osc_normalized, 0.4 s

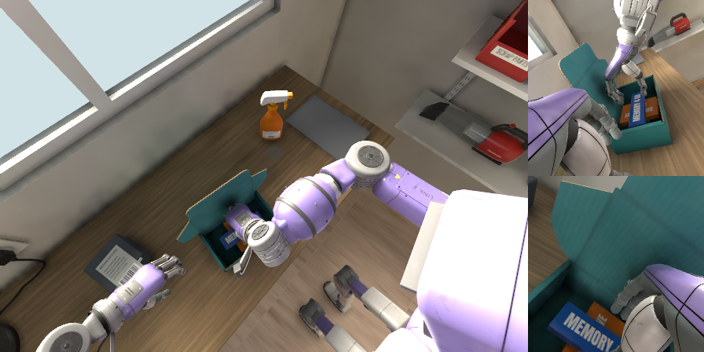R 504 149 883, 0 0 -100, 100 0 0, 50, tips 15 14 125, 21 79 125, 4 79 125, -12 80 122. L 493 359 938, -6 -25 -97, -32 92 -22, 44, tips 15 -17 124, 21 -76 125, 4 -77 125, -12 -77 121. Base. Camera 359 191 1577, 30 -27 -92, -64 -77 1

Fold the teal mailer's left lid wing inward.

[-0.074, -0.146, 0.095, 0.108, -0.090, 0.424, 0.10, 0.000, 0.018, 0.000, 0.000, -0.016, 0.000, 0.000, -0.016, 0.000, 0.000, -0.009, 0.000, 0.251, -0.072, -0.062, -0.236, -0.158, -0.128, 0.08, 0.000, 0.000, 0.000, 0.000, 0.000, 0.000, 0.000, 0.000, 0.000, 0.000, 0.000, 0.000, 0.000, 0.000, 0.000]
